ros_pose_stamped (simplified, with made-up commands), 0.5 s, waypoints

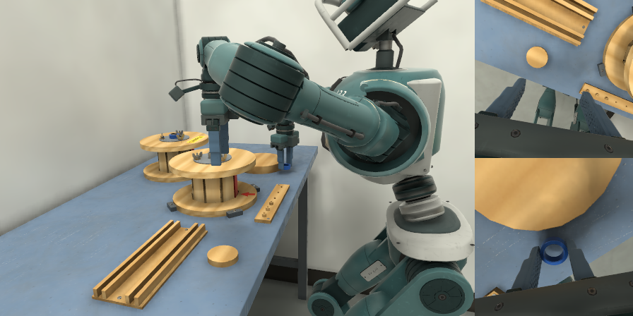R 327 -320 32, 0 -1 -100, -45 -89 0, 37. L 357 230 225, 1 0 -100, 18 -98 1, 80. Base. Camera 80 905 424, 32 -91 -28, -95 -32 -5
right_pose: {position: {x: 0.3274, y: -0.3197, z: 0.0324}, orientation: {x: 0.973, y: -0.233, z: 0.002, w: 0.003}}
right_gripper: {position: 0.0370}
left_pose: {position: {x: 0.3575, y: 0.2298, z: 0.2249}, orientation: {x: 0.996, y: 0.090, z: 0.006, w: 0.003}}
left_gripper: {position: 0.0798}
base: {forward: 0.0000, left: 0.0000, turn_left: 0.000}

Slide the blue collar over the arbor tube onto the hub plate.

right_pose: {position: {x: 0.4092, y: -0.1756, z: 0.1490}, orientation: {x: 0.973, y: -0.233, z: 0.002, w: 0.001}}
right_gripper: {position: 0.0000}
left_pose: {position: {x: 0.3576, y: 0.2299, z: 0.2248}, orientation: {x: 0.996, y: 0.090, z: 0.005, w: 0.003}}
